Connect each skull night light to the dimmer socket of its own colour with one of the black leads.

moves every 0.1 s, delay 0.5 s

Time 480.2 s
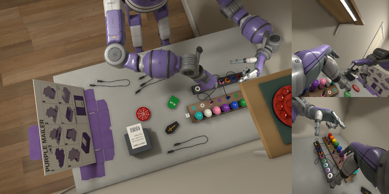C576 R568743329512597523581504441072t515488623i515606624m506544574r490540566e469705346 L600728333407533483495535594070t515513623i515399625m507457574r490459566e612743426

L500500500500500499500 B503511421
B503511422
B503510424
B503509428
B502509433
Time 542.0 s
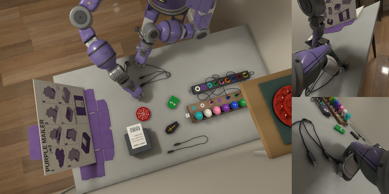C576 R489796329499600499580500439000t517535606i519556608m506544568r490541561e430713394 L494792374500600500542500591000t515462624i516443625m507456568r490459560e575765412

R486470493i501493496m500500498e491484503
R484470493500500499500t500508497i501492496r500501498e490484504
R483471494499500498500e489486507
R482472494498500498500t501509496i502491495m500501498r500501498
R481471493498500498500t501510495i502490494
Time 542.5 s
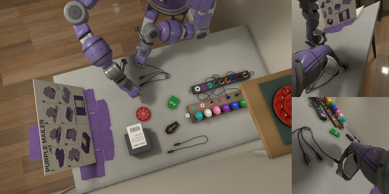C576 R484782326499600499579500439000t518535606i519556608m506544567r490541560e425706396 L494792374500600500542500591000t515462624i516443625m507456568r490459560e575765412

R480472494498501498500
R480473495497501497500
R480472495497501497500
R481473495497501497500m500500499r500501499
R481473494496501497500
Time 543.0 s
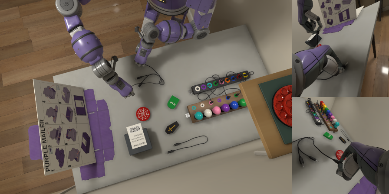C576 R475766323502600497579496439000t518536607i519555608m506545564r490543557e419699399 L494792374500600500542500591000t515462624i516443625m507456568r490459560e575765412

R481473495496501496500e492492509
R483472494497501497500
R484470493497501497500
R486470493497500497500
R487469492
